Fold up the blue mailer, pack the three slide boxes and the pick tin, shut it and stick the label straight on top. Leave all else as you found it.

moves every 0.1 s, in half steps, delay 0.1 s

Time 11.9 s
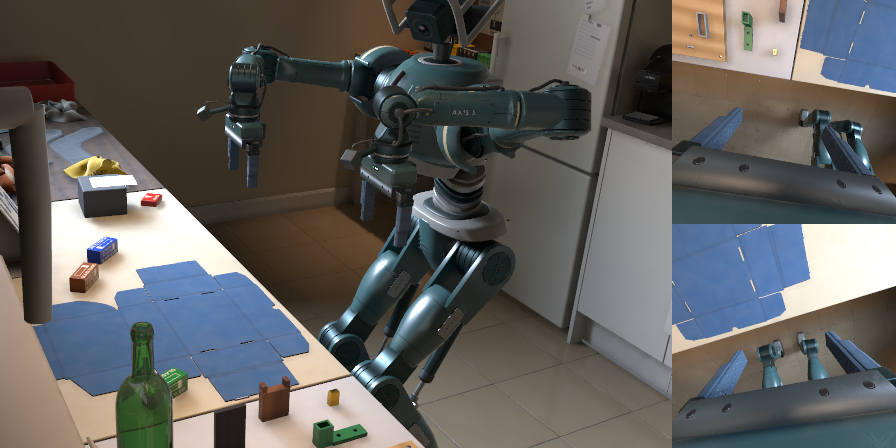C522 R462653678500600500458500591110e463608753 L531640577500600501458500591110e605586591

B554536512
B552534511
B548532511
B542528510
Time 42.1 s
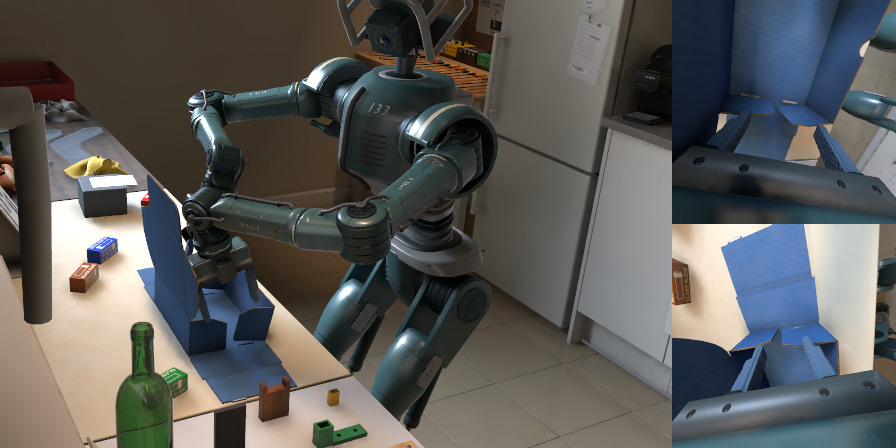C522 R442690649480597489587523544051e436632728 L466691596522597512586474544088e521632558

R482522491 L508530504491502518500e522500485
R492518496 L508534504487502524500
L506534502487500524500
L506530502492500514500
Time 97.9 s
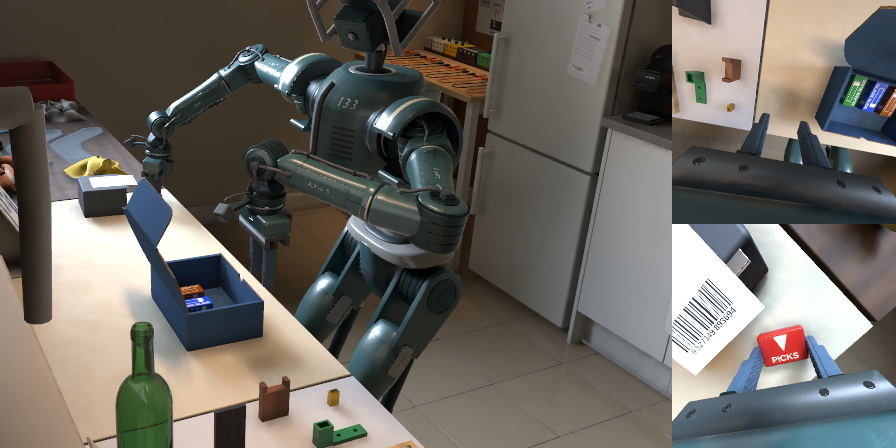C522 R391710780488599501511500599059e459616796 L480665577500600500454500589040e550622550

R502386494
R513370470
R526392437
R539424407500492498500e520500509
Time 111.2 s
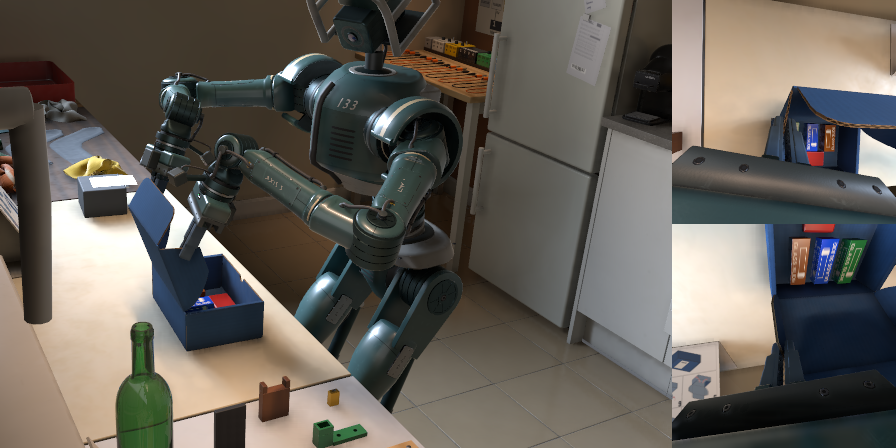C522 R417662642472591469563493423005e419624733 L444663593459591493471494595005e526633556

R500500500500500500495 L494500514500498500509
R500500498500502498500 L489498528500496500521
L487498532
L489498528504502500517
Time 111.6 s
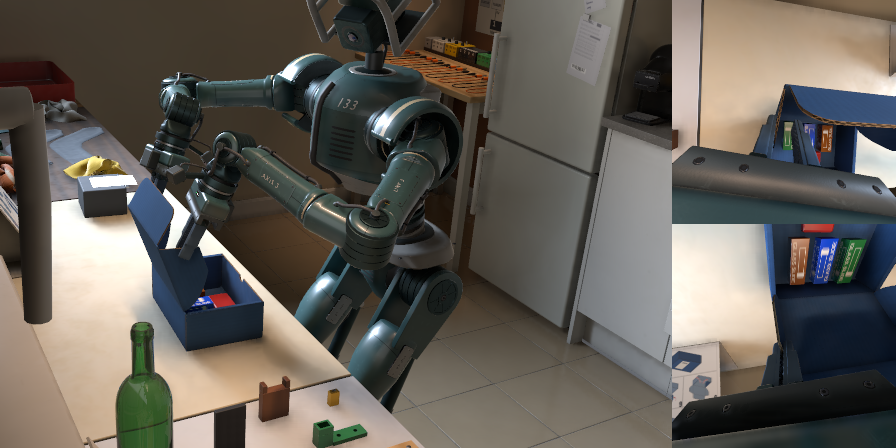C522 R417662642472591469562493422002e419624732 L442663595459591492469494595022e524633557

L495494524526514495500
L499488520552524490515
L500480514566532488500
L502476510570534486517
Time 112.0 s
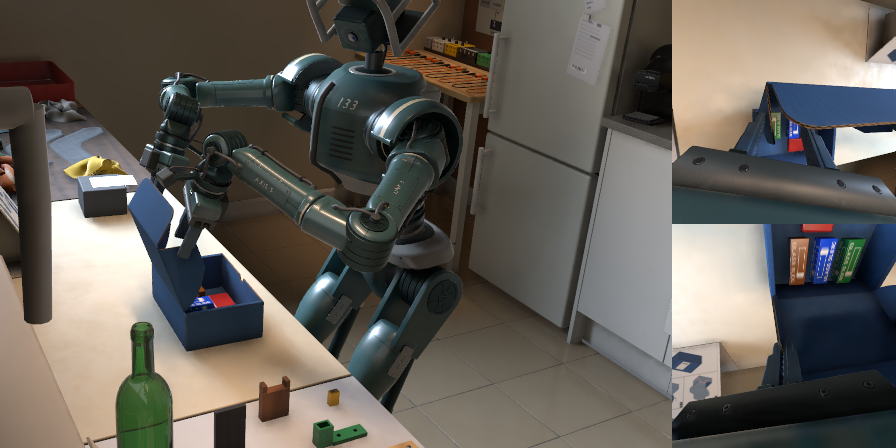C522 R417662642472591469562493422002e419624732 L441661600465592519478472594052e523635557

L502474508570530490500
L502472504568522494519
L500470500566512496500
L498470496564502496520
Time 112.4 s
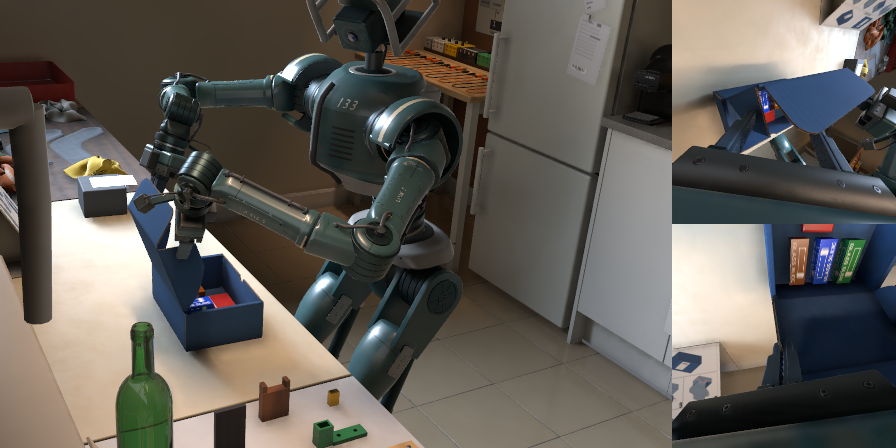C522 R417662642472591469562493422002e419624732 L442655601478572566491431572081e525639558

L492474492560488494500
L486480490554474486516
L478492491537458471500
L470504491521446455500
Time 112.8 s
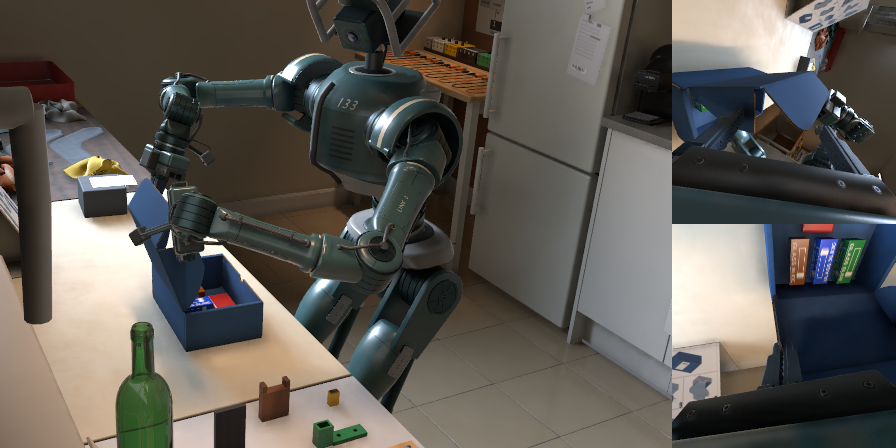C522 R417662642472591469562493422002e419624732 L440650599474544586482410540106e526646560

L470516491508444448500
L474524489502446444494e514474486
L482530487496450442500e504464484
L492532484490454440486
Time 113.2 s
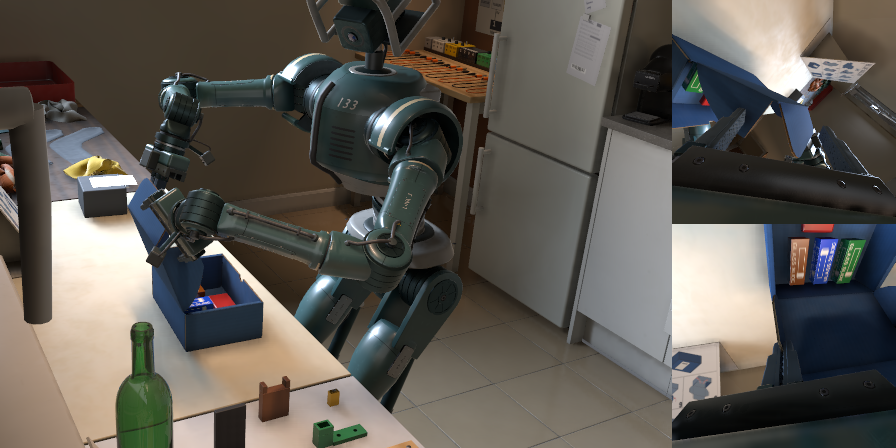C522 R417662642472591469562493422002e419624732 L434654596458552574435426515101e530644558

L498534486486460438500
L502530488484468440483
L504522498487480460500
L504512508494492484480
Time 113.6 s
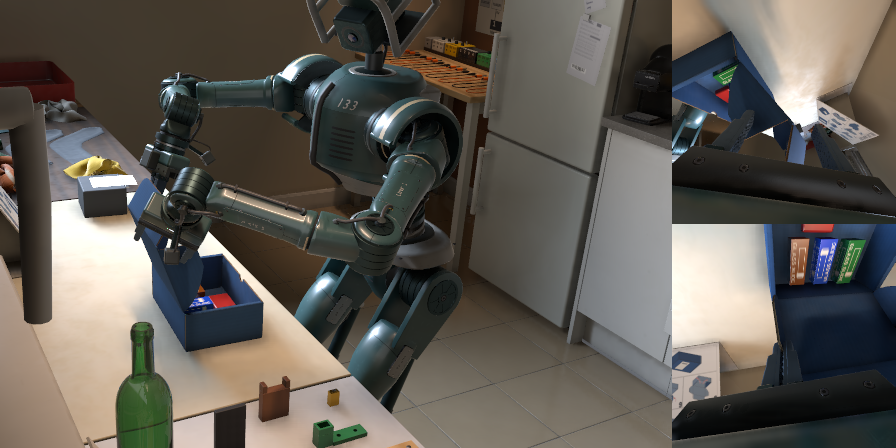C522 R417662642472591469562493422002e419624732 L433660594468575557408461500076e525636557

L496510516
L485510518502500502486
R500500500 L482512517
L484510510500500500492
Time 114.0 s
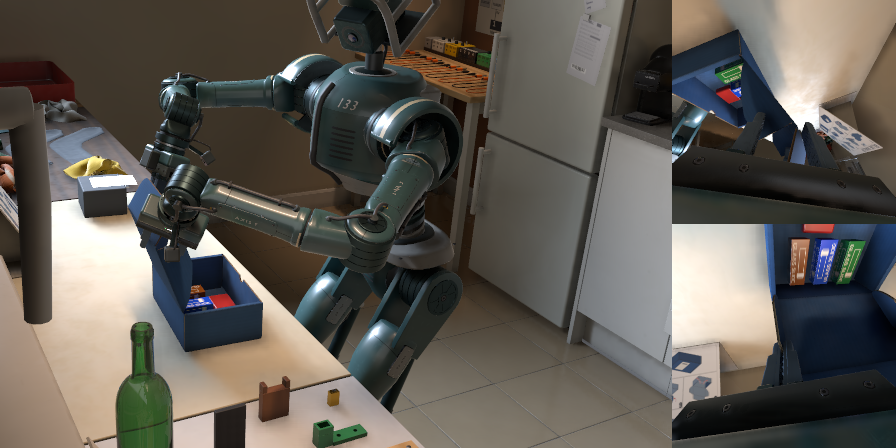C522 R417662642472591469562492422002e419624732 L432662597469577556407463499052e523635558

L492508504500500500500
hold
hold
R512498494500506504500
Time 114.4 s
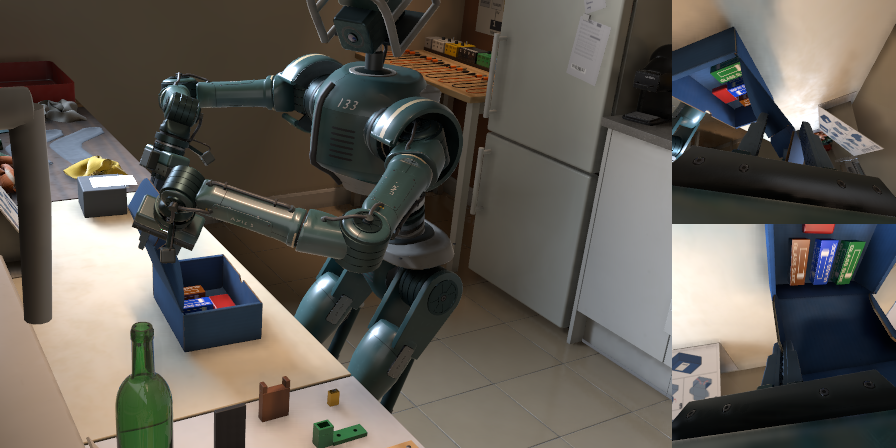C522 R417662642473591469562492422002e419624732 L431663597469577556407464499045e521636559

R520498489500512504512
R523498481500508504500
R519498479500502502523
R515498478
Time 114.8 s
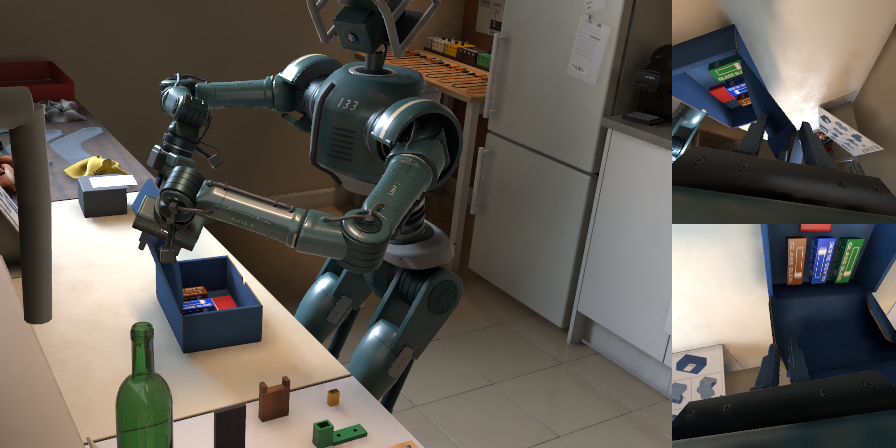C522 R420662640469591471557494418013e419624728 L431663597469577556407464499045e521636559

R513498478498498496515
R513494480487486476500
R514488486477474453515
R512482492470468439500
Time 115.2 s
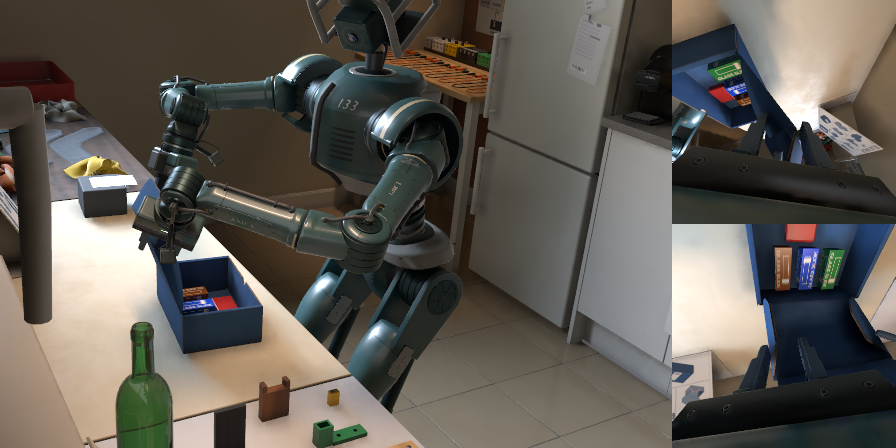C522 R424661636481592465561483422044e419624726 L431663597469577556407463499045e521636559

R510476496470468437517
R508474498466470439500
R504472498464476441519
R500470500462486445500
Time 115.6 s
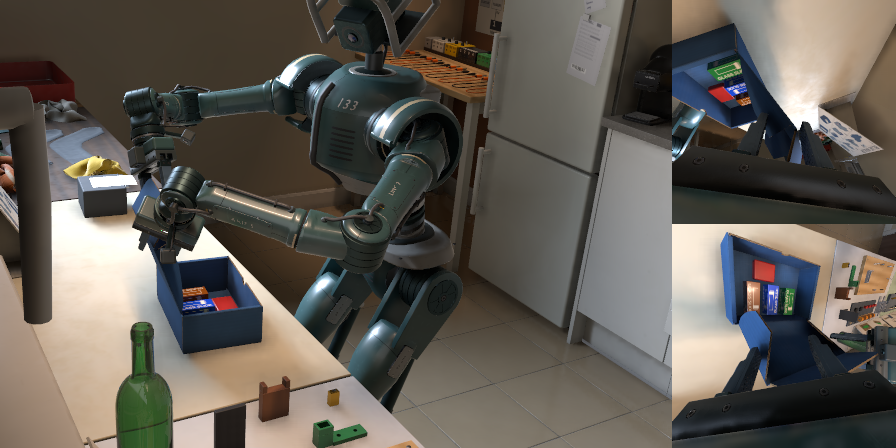C522 R425657636525582449560446441067e421632735 L431663597469577556407463499045e521636559

R494470500462498447520
R488474498468514447500
R482480495478528449516
R478492487501542452500
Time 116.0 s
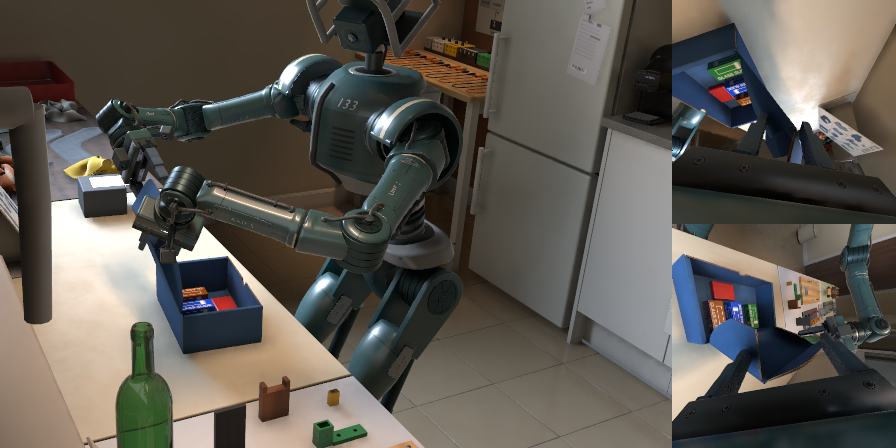C522 R423650636553547430528412462101e424642740 L431663597469577556407463499045e521636559

R475504481525552457500
R475516481539554461500
R476526487543554465494
R478532495549550468500
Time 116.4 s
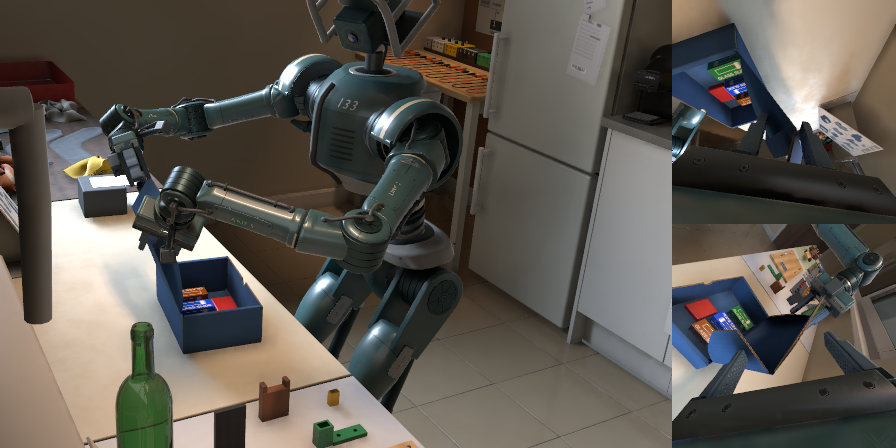C522 R418650633541545421489416447107e425642744 L431663597469577556407463499045e521636559

R484532500553546470488
R488534504559540474500
R494532508559532476483
R500522506540520485500
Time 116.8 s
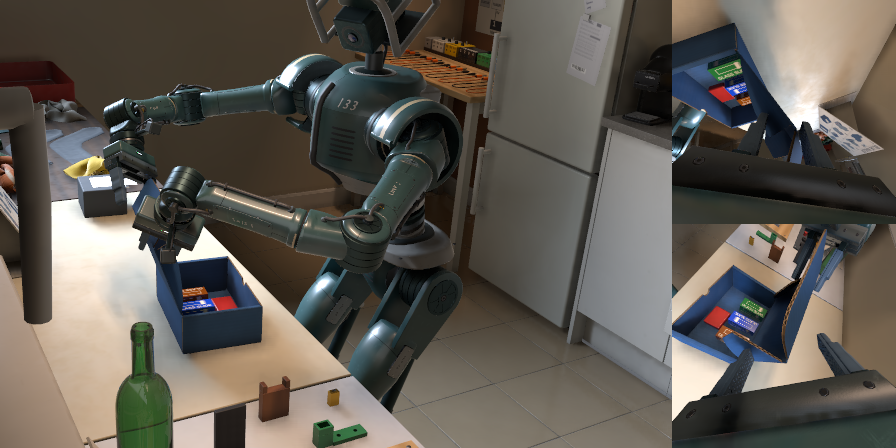C522 R414658633527570434450452428085e422633741 L431663597469577556407463499045e521636559

R506514500516508496481
R510512488
R507510476500500500486
R503512476
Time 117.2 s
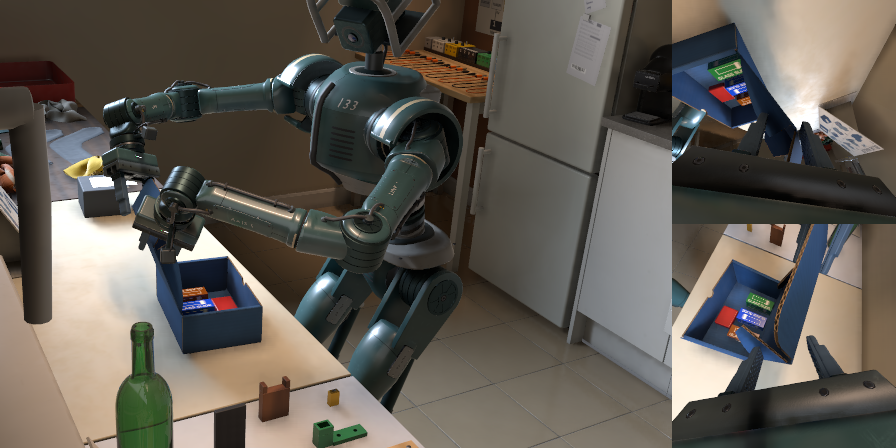C522 R416661632526577442443463426057e420629737 L431663597469577556407463499045e521636559

R499510482500500500490
R502508488
R502504492 L498500504
R502504496498498500500
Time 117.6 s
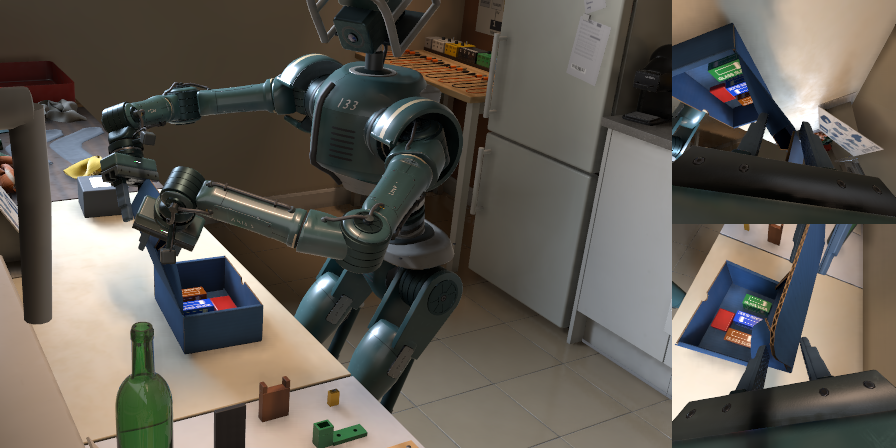C522 R415662629526577442443464426043e420630733 L431664597469577556407464499045e521636559

hold
hold
R520500511498500500505 L522496505500506500503
R537496525498502500500 L546494509500510502500
R547498531498502502500 L558498512498508502500
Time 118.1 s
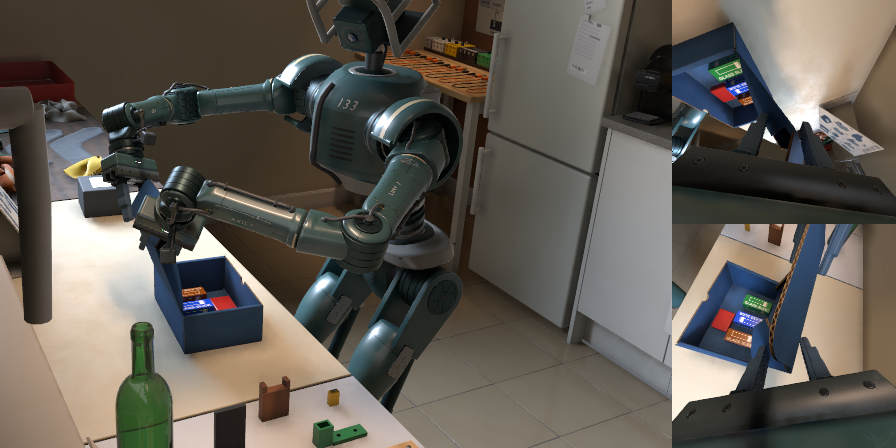C522 R417662630526577442443464426047e420630734 L432663598470577556407464500047e522636558

R549504529498500506494 L556504514498504504491
R551512526496500510500 L553512516496502508500
R551516524494500512491 L553518516494500512500
R553522524492500512500 L553522516494500514500
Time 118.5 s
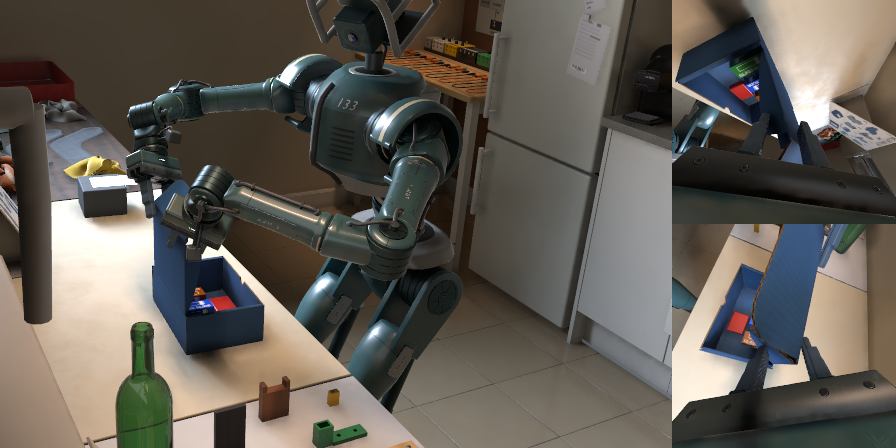C522 R427663636522577440444460428043e422630744 L444664601469577556408460504040e533637555

R551530524494498512497 L551526516494500514497
R545534527494498512500 L546532513494500514500
R541538527494500512500 L544536509494500512500e560494496
R533540527496500512500 L542536505494502510500
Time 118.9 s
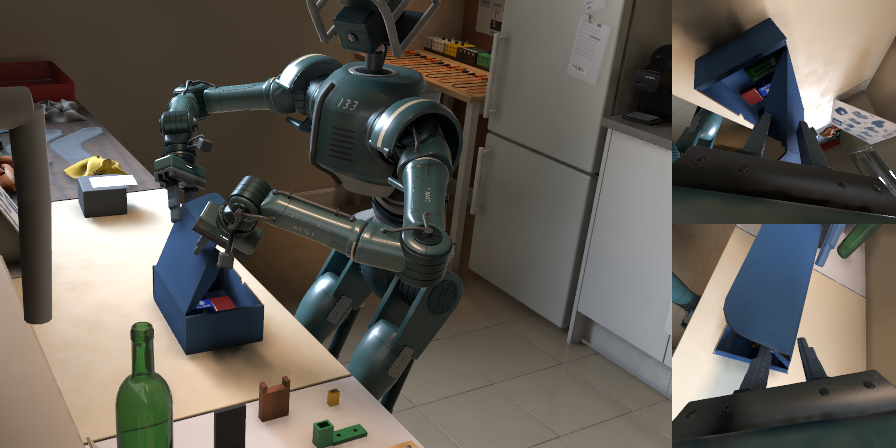C522 R437668641515575436448451430038e424632752 L455669604461576553413451506037e547638553

R529540525496500510500 L538536501494502510503
R521540521496500510500 L530538499494500510500
R517536518498500508503 L522534499496500508504
R508524510 L512522498498500504500
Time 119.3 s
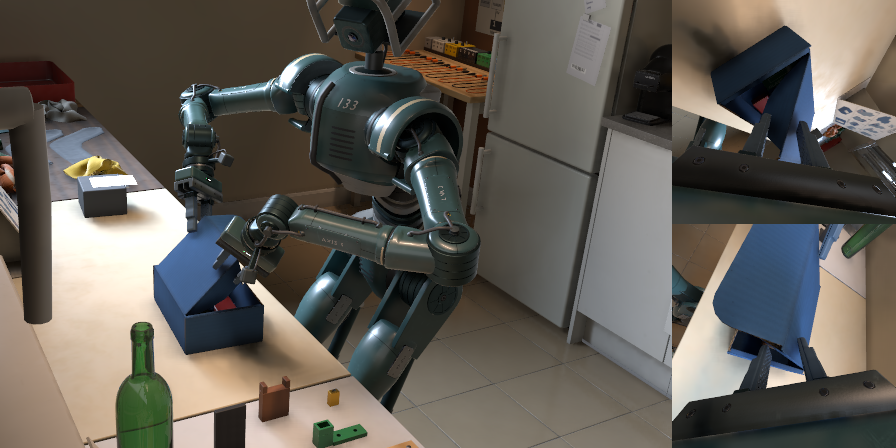C522 R443676646509574433453444432038e428636758 L463677605455574550417444509037e558637553

R502510504500500502500
R498502500
hold
hold
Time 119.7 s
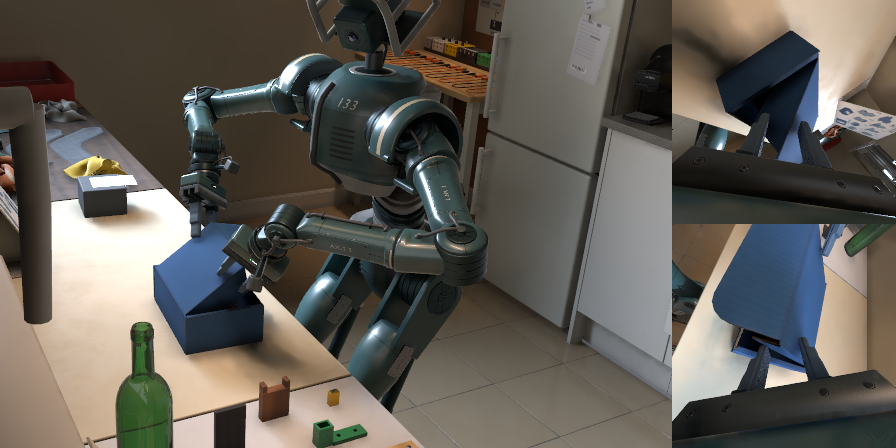C522 R444679648507574433454442432041e429637759 L464680604454574549418443509041e561637553

hold
hold
L515474482500500500520
L529448467502498498540
L529426475515486480540
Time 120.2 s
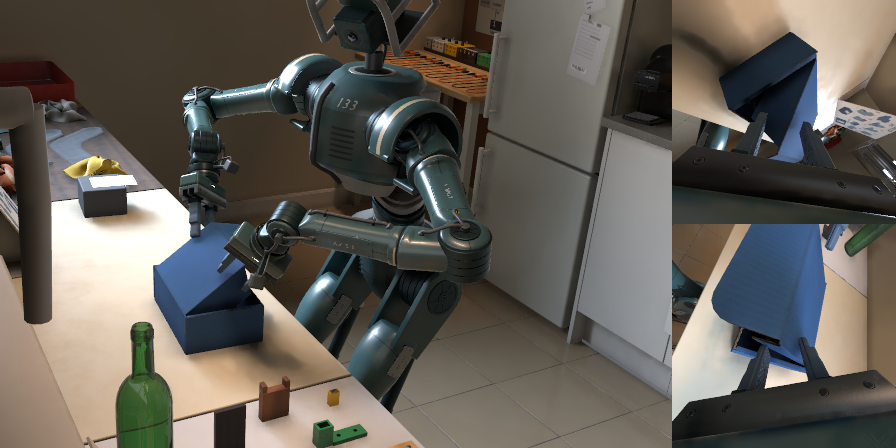C522 R444679648507574433454443432041e429637759 L466676602454574549418443509052e562635553

L516422502531474459540
L497444540538468449540
L484478573540466447534
L481502583540466447500
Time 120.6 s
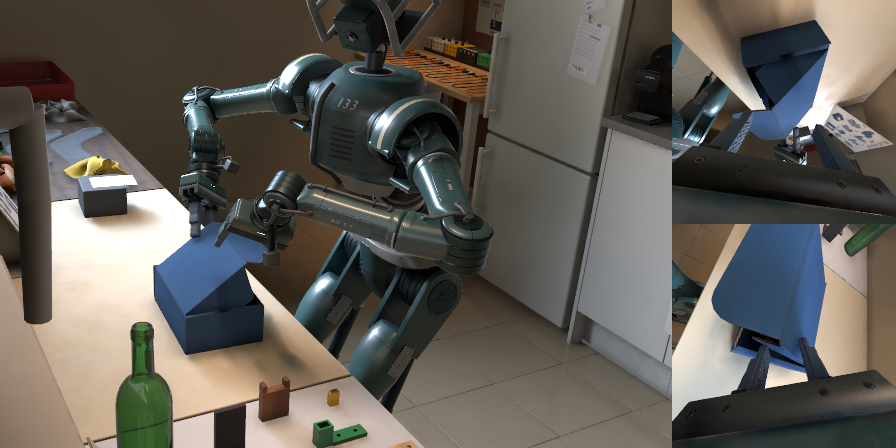C522 R444679648507574433454443432041e429637759 L468663605465574557406470483088e561631552

L482514575538468449500e440522504
L487528548529474459500e462520505
L495536524519482473500
L500528508510490488500
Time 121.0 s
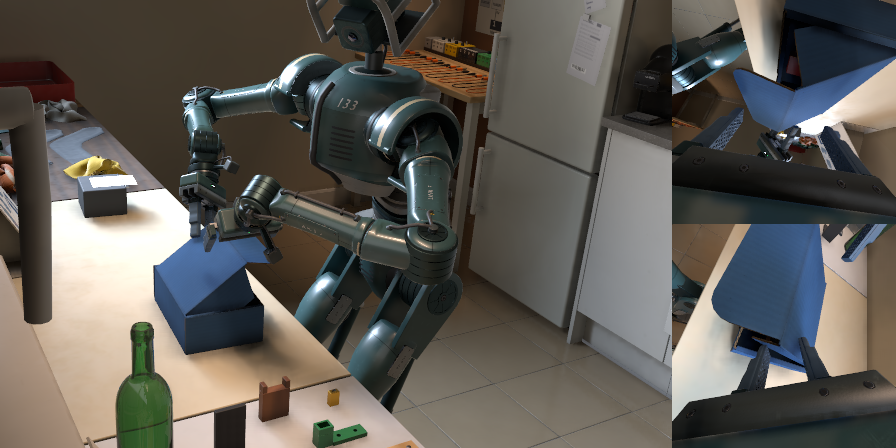C522 R444679648507574433454443432041e429637759 L465667618476569568409508460108e548637553

L500510502
L500500500500500500500
L500500500
R500496504500500500520 L500504500
R495476524 L500520500
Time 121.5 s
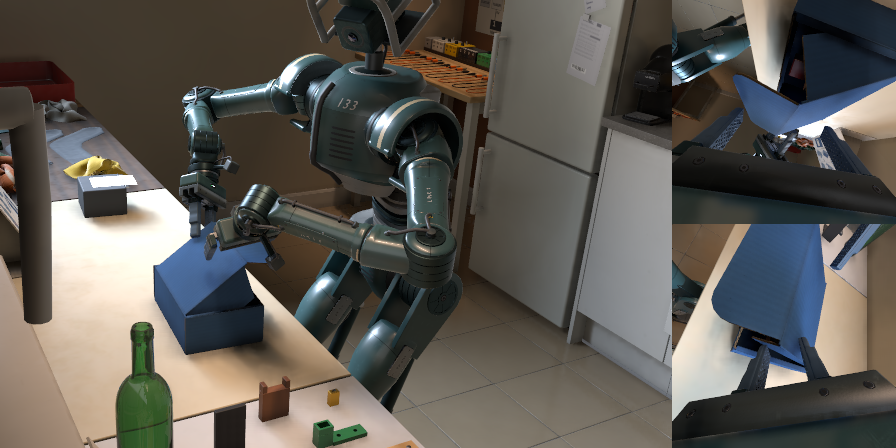C522 R444679648507574433454443432041e429637759 L465669619477568570410512458108e548639553

R493456542e511458546 L500534500
R493464534e511468536 L494538496
Re504488514 L488534494
L482530491
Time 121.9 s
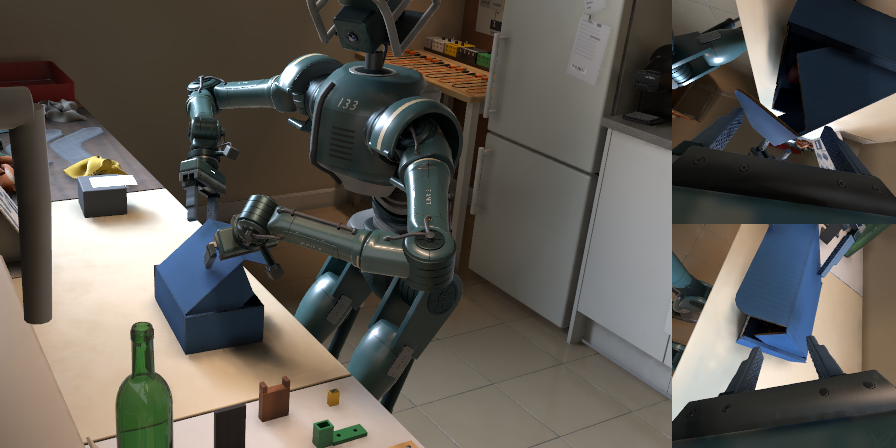C522 R443673654507574433454442433061e430632766 L465674619477568570410512458108e548640554

L480524489
R500500500 L480518491
L484514492498498502492
L486510492498498504500
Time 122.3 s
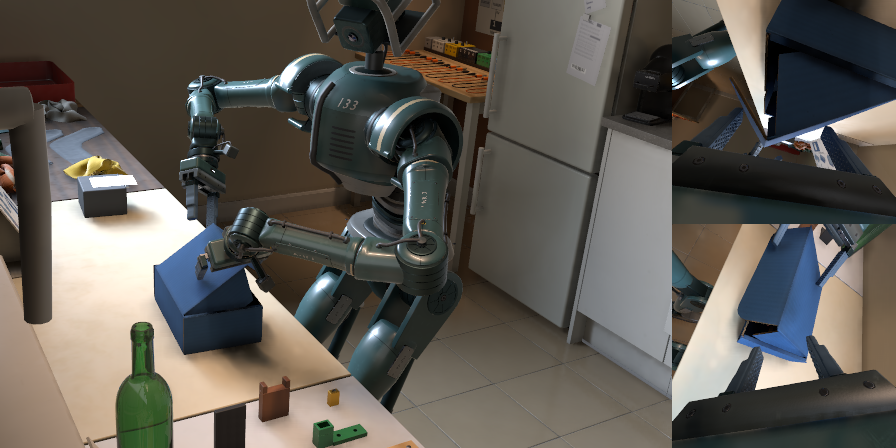C522 R443672654507574433454443432061e430631766 L461680617477568570410512458109e545643555

L488506494498500502486
L490504494
L494504496500500496500
L496504496
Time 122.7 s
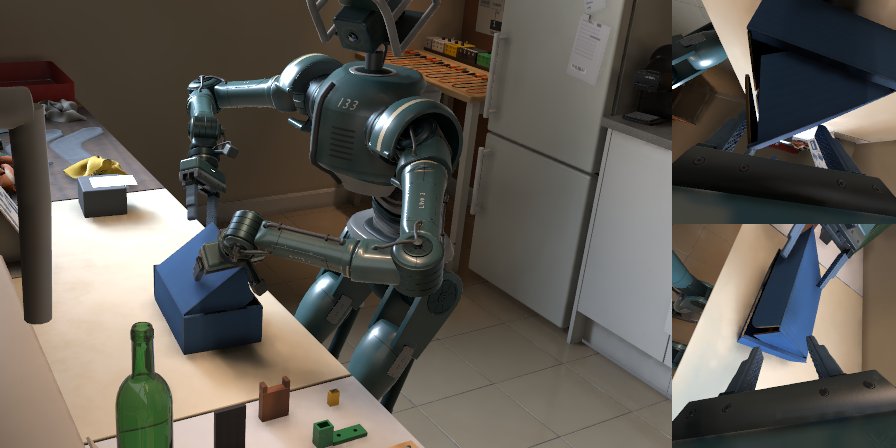C522 R443672654507574433454443432061e430631766 L458680616475568569410509458091e544644555

hold
hold
L498504498500500498492
hold
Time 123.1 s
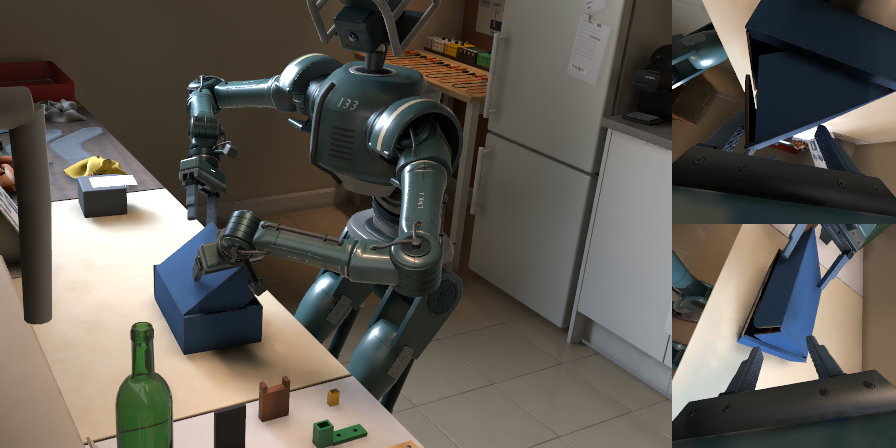C522 R443672654507574433454443432061e430631766 L458680616475568569410510458091e543644555

hold
L500504498
hold
hold
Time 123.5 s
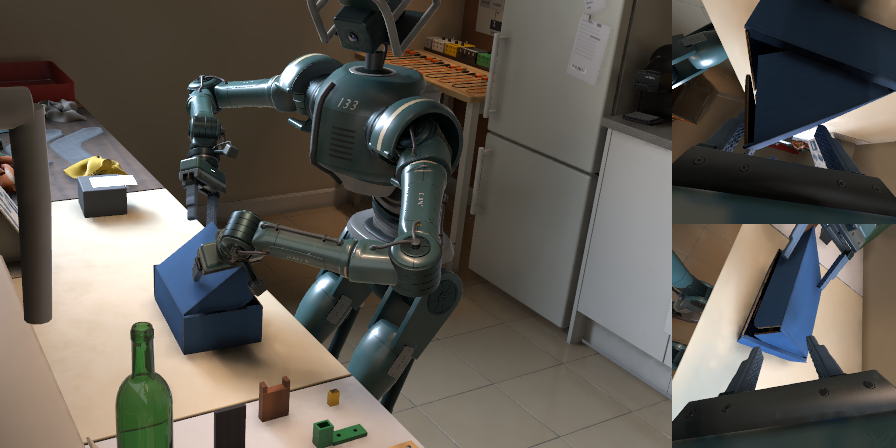C522 R443672654507574433454443432061e430631766 L457681616475568569410510458086e543644555

hold
hold
L504512500498500504500
L506518500494502512500
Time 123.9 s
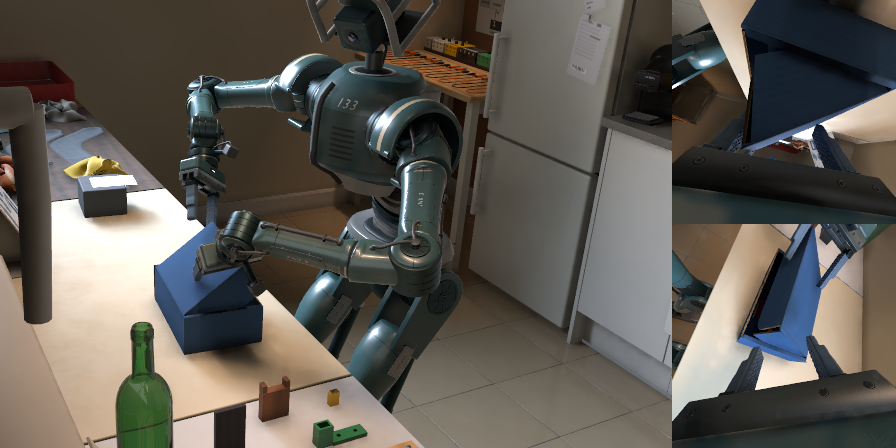C522 R443672654507574433454443432061e430631766 L457681616475568569410509458084e543644555

L508524502490502514500
L510524502492500512500
L512524502494500508500
L512524504496500502504
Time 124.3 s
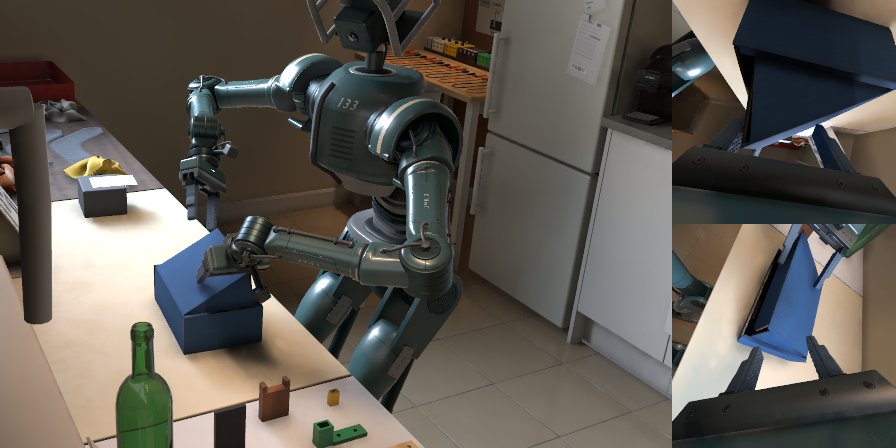C522 R443672654507574433454442432061e430631766 L459684616466567566409496458084e548644555

L516522506502500494500
L518520507506500486513
L518522505504500486500
L514520506502500492512
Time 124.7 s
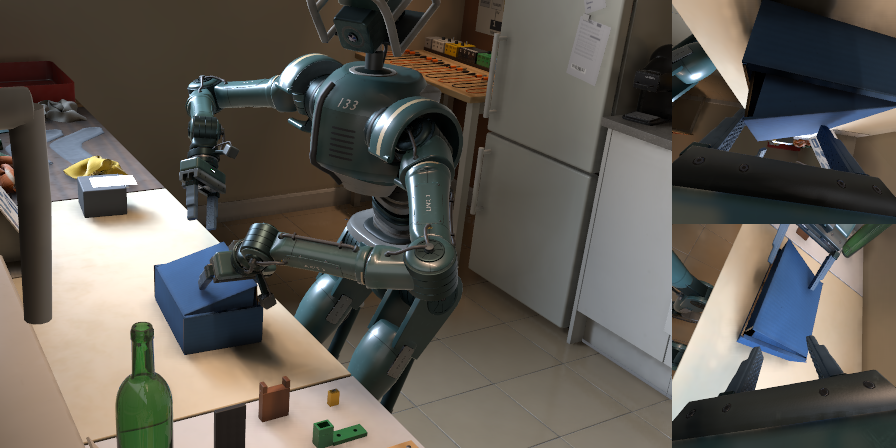C522 R443672654507574433454443432061e430632766 L461687617468568566409498458097e550645555

L512520504
L506518502
L502518502
L500514502
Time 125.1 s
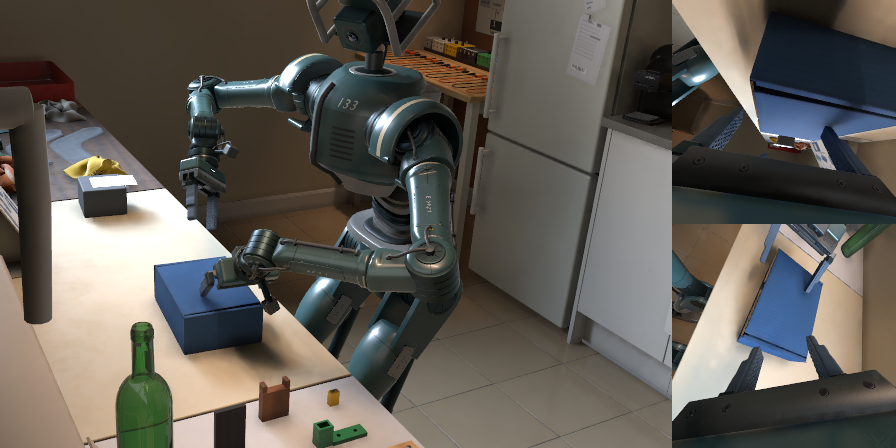C522 R443672654507574433454443432061e430631766 L463691618469568566409499458109e551646556

hold
L502508500
L504508500
L504508500
L504504500
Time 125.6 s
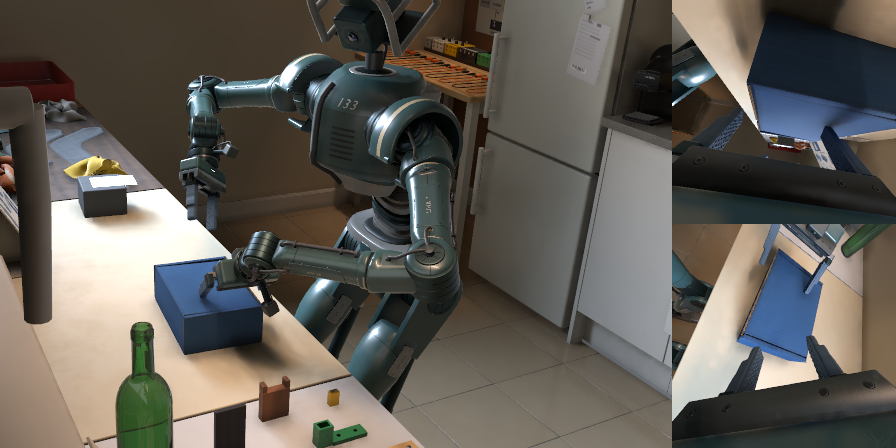C522 R443672654507574433454443432061e430631766 L463691618468568566409498458109e551646556

L502478500
L502448500
L500424500
L502424502
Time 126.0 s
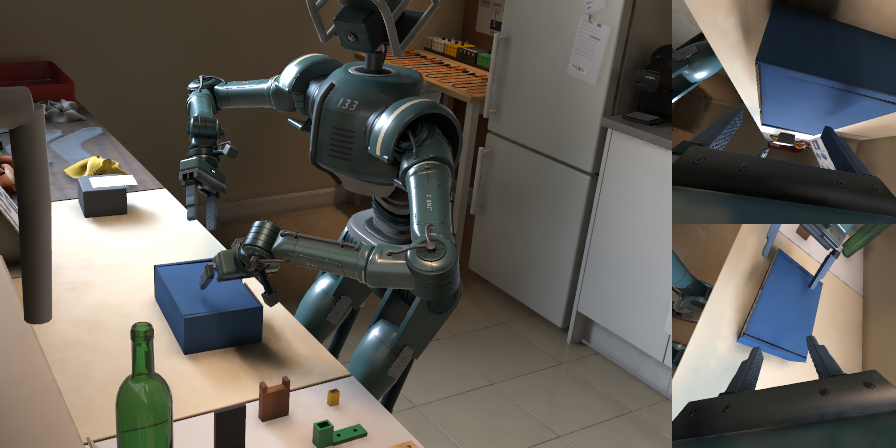C522 R443672654507574433454443432061e430632766 L463684618469568566409500458109e551645555

L500452502
L500482500
R500500500 L500498500
hold
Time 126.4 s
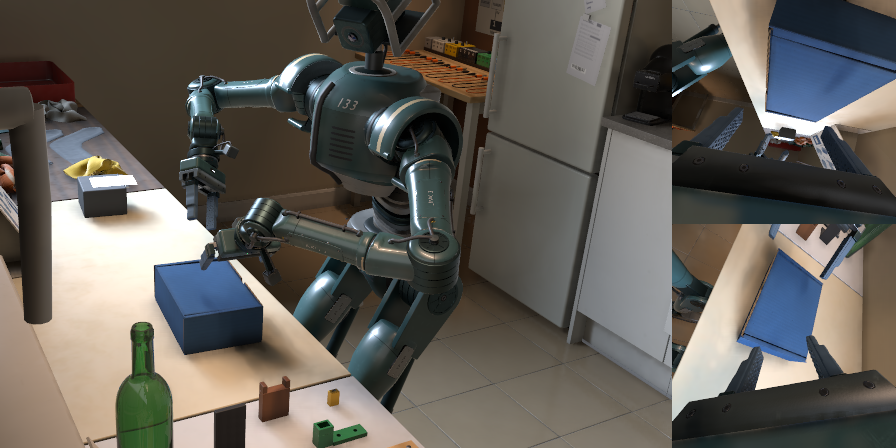C522 R443672654507574433454443432061e430631766 L463676618470568566409500458109e550641554

B499499500
B493495500
B483487500
B473479500
B467474499
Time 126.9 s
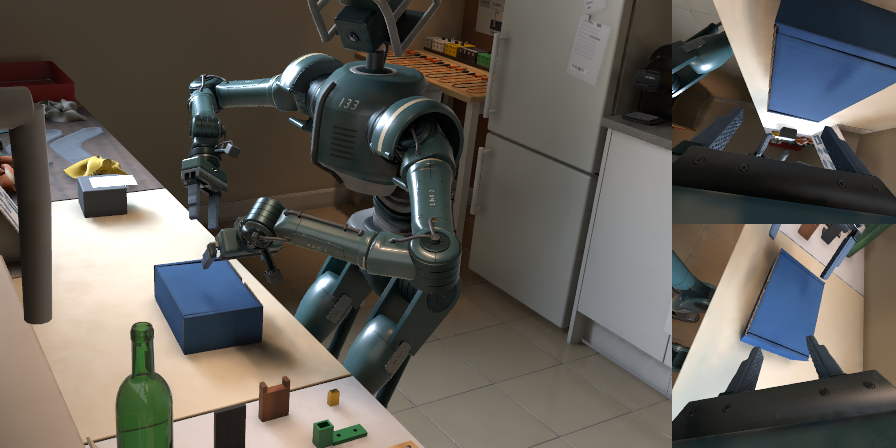C522 R444672657507574433454443432061e432631769 L465676621470568567409500458109e552641558

B467474499
B473479500
B484488500
hold
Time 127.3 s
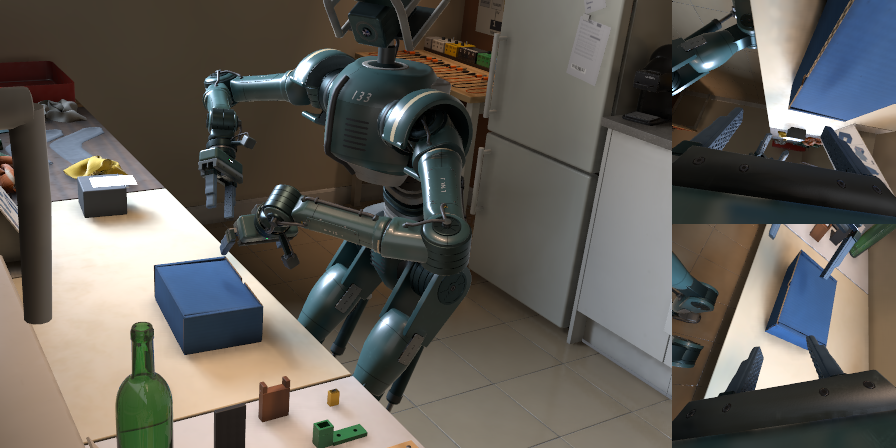C522 R451672673507574433454442433061e439631785 L472676637470568566409500459109e558641573

hold
hold
hold
hold
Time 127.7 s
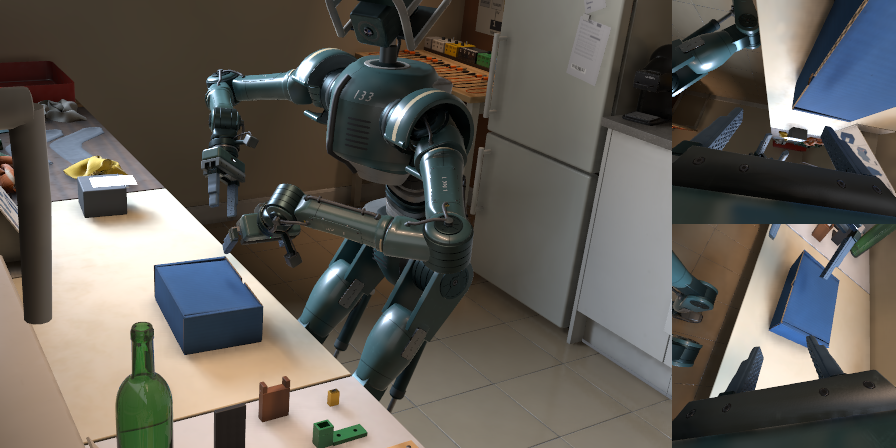C522 R452672674507574433454443432061e439631786 L472676638470568567409500459109e559641574

hold
R465512549
R433522600
R418526625
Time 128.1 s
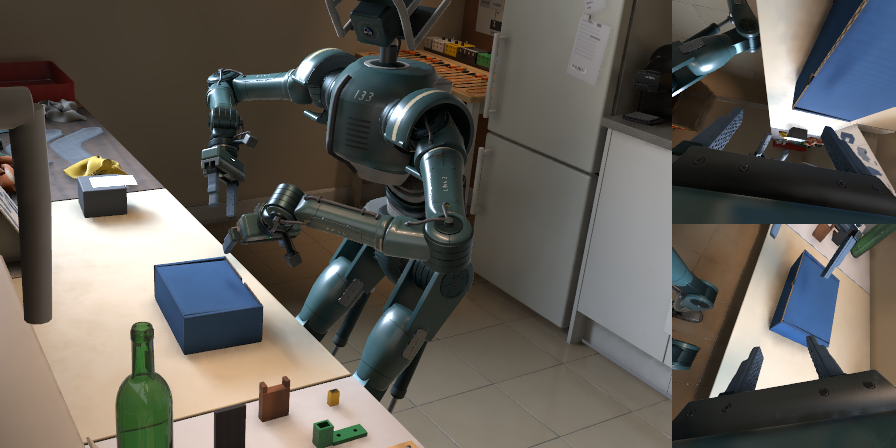C522 R449673678507574433454443432061e441630790 L472676638470568567409500459109e559641574

R418526619500500500469
R415524613
R409520607500502502500
R395510585498514512500
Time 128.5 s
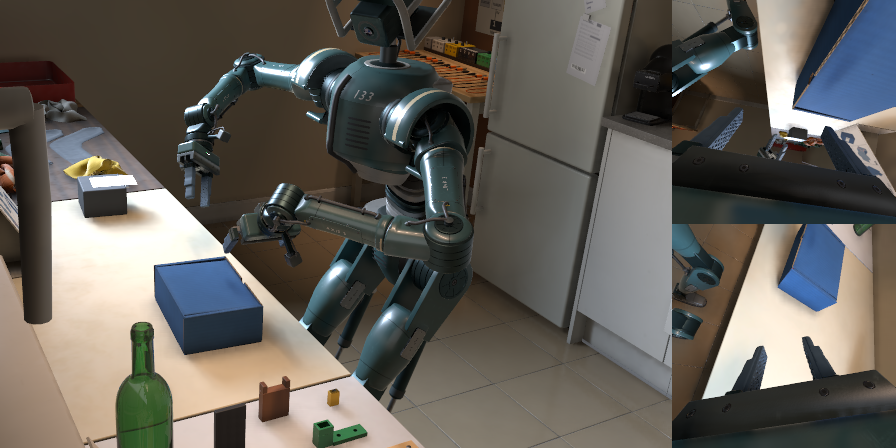C522 R432678703507574433453443433046e456623808 L472676638470568567409500459109e559641574

R380496564495528522500
R377486550495538526500
R387482549495540528500
R416492571495540528500
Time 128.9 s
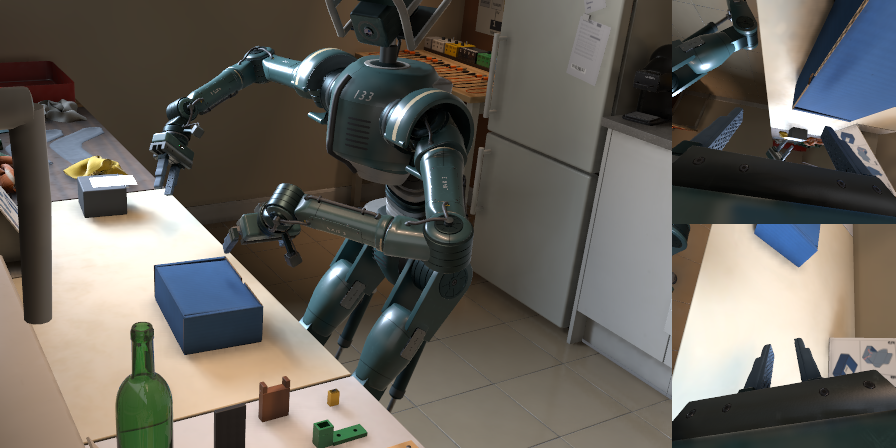C522 R411679717490572431451436441030e461619812 L472676638470568567409500459109e559641574

R445504600495540528500
R465514615495540528500
R473514611495538528500e553468524 Le500500502
R482512581497528520500e539488517 Le500500502
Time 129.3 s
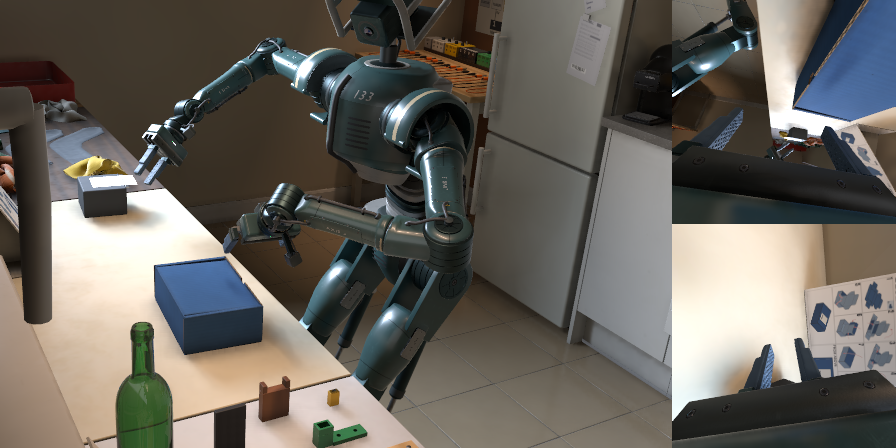C522 R394678734456564436450424458030e470613818 L472676638470568567409500459109e559641574

R492504550496518514500e530510515
R493504536498514510500
R493504534498512508500
R493504534498512508500
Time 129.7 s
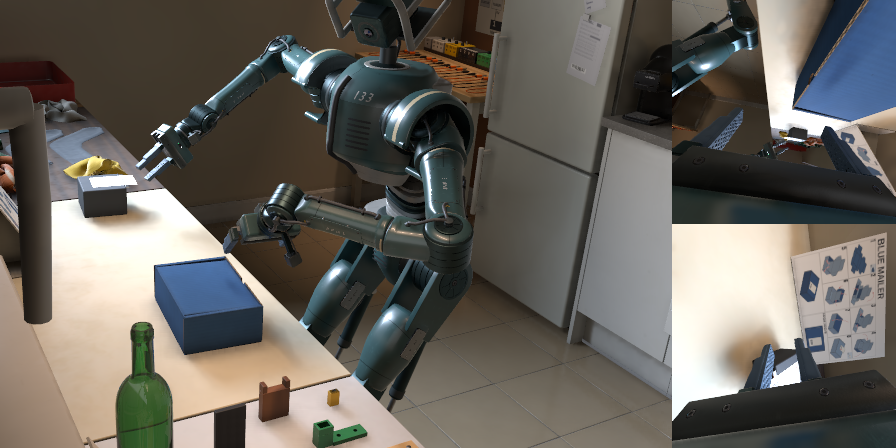C522 R391680750436554445454416470030e478614821 L472676638470568567409500459109e559641574

R495506534498512508500
R493506540498516512500
R491506548498520514500
R490506552496522516500
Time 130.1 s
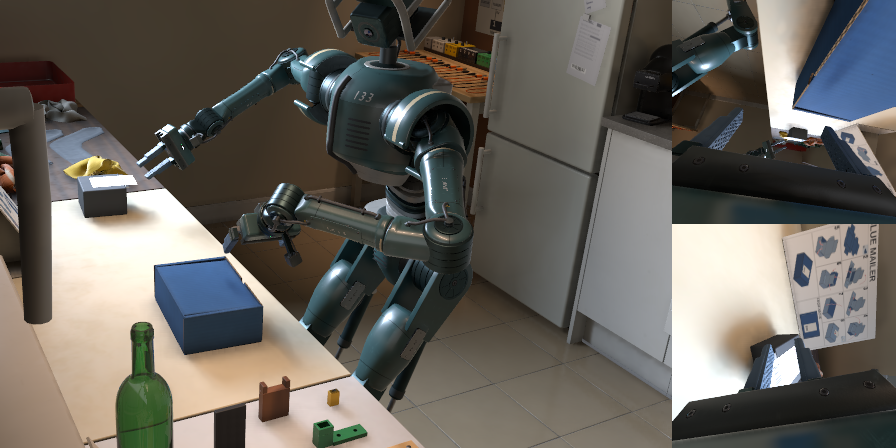C522 R390681758428549451458413476030e486623823 L472676638470568567409500459109e559641574

R492508556496522514500
R492512566496518512500
R492510562498512508500
R495506538
